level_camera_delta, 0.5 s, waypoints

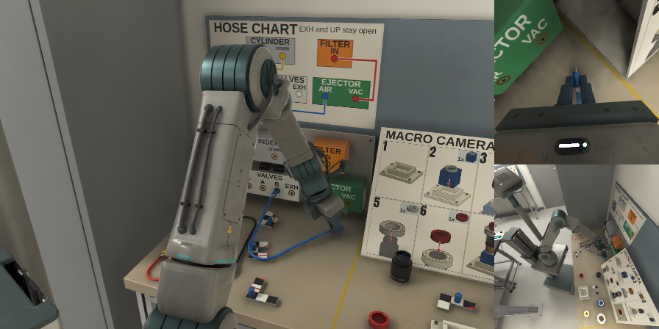R 195 613 904, 40 90 20, 44 0 -90, 13. Base. Camera 1490, -2 43 90, 100 4 0

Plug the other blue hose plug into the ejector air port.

R475449517501466499487 B500500500
